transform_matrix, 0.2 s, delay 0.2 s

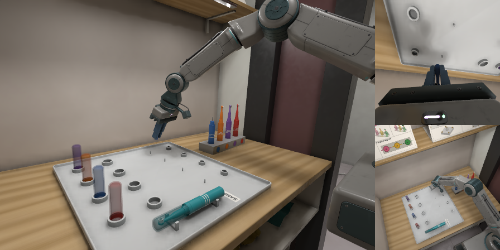R 746 218 83, 39 13 -91, -32 95 -1, 12. Base. Camera 102 627 284, 73 -65 -21, -66 -75 3
matrix: -0.863 -0.317 0.392 0.746 -0.291 0.948 0.126 0.218 -0.412 -0.005 -0.911 0.083; gripper: 0.012
base: 0.000 0.000 0.000

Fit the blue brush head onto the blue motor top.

matrix: -0.895 -0.190 0.403 0.705 -0.175 0.982 0.075 0.134 -0.410 -0.004 -0.912 0.134; gripper: 0.000
